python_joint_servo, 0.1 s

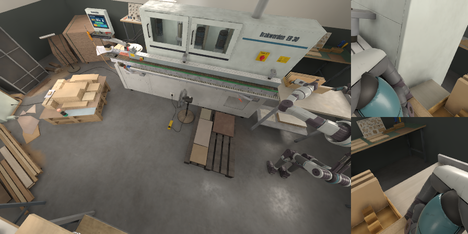R joints 115 37 -74 98 38 -79 122, 936 -95 1038, 47 45 -75, 67 -74 -2, 0, tips 30 55 100, 24 68 156, 9 55 93. L joints 102 53 -60 103 24 -84 122, 921 355 1036, 68 -19 -71, -36 -93 -10, 0, tips 29 -55 100, 24 -73 157, 9 -55 93. Torso joints 353. Base. Camera -872 1563 2154, 52 16 -84, 32 -95 1
right.servo_j([2.001, 0.649, -1.296, 1.707, 0.664, -1.370, 2.123])
right.gripper.move(0.000)
right.move_thumb(0.030, 0.055, 0.100)
right.move_index(0.024, 0.068, 0.156)
right.move_middle(0.009, 0.055, 0.093)
left.servo_j([1.774, 0.924, -1.050, 1.790, 0.420, -1.459, 2.136])
left.gripper.move(0.000)
left.move_thumb(0.029, -0.055, 0.100)
left.move_index(0.024, -0.073, 0.157)
left.move_middle(0.009, -0.055, 0.093)
torso.move(0.353)
base.move(0.000, 0.000, 0.000)

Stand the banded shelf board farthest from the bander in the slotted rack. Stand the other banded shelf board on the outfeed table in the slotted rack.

right.servo_j([2.003, 0.603, -1.297, 1.616, 0.664, -1.299, 2.083])
right.move_thumb(0.030, 0.054, 0.100)
right.move_index(0.031, 0.033, 0.141)
left.servo_j([1.793, 0.863, -1.062, 1.712, 0.408, -1.416, 2.111])
left.move_index(0.033, -0.030, 0.138)
